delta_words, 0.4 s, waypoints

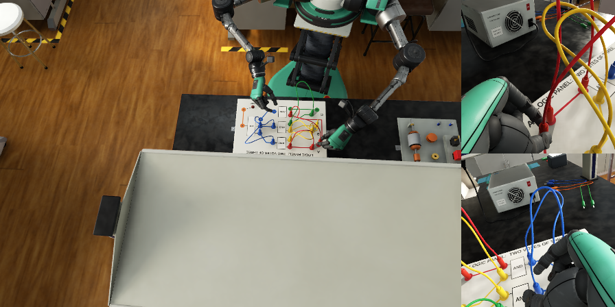R 78 1244 744, 61 67 -43, -57 0 -82, 12, tips 16 28 124, 15 66 125, 6 43 74, -10 40 66, -21 39 60. L 279 1318 604, -48 84 23, 49 4 87, 1, tips 16 -34 124, 16 -56 126, 6 -45 63, -10 -43 56, -22 -42 51. Base. Camera 1396, -8 92 39, 100 8 0

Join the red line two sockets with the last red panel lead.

R near 1 close 1t500499500i500500500m500500500r500500500l501500499 L down 4 tipaway 0 close 1t500483494i504519491r500500500l501501500 B500500500
